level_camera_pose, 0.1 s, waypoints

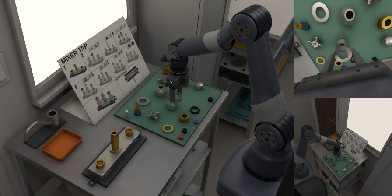R 129 979 1155, 1 100 1, 53 -1 85, 55. Base. Camera 1917, 1 65 76, 100 -1 0
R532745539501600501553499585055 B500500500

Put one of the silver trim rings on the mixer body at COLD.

R516742524500600500552500585043 B501500500
